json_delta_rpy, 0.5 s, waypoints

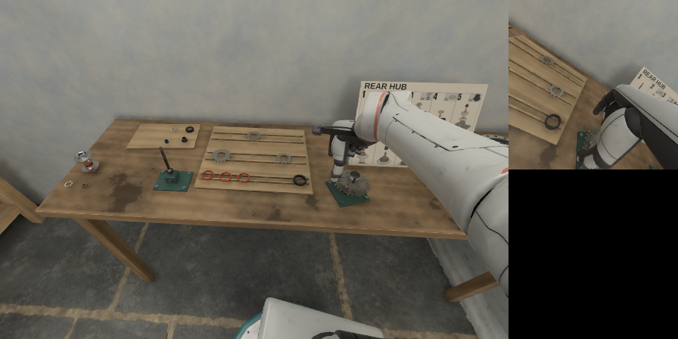R 545 62 124, 1 0 -100, 100 8 1, 61, tips 21 10 177, 21 124 178, 9 61 106, -14 57 93, -30 55 84. Base. Camera 18 177 604, 67 17 -72, 25 -97 0

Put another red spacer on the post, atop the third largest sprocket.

{"arm": {"position": {"x": -14.6, "y": 106.4, "z": -20.6}, "rotation": {"roll": 0.3, "pitch": 0.0, "yaw": -0.8}, "grip": 0.25, "thumb": {"thumb_x": 0.1, "thumb_y": 17.7, "thumb_z": -15.2}, "index": {"index_x": 0.1, "index_y": -17.4, "index_z": -13.0}, "middle": {"middle_x": 0.0, "middle_y": 0.0, "middle_z": -0.1}, "ring": {"ring_x": -0.1, "ring_y": 0.4, "ring_z": -0.2}, "little": {"little_x": 0.5, "little_y": 0.0, "little_z": -0.2}}, "base": {"forward": 0.0, "left": -0.5, "turn_left": 0.0}}
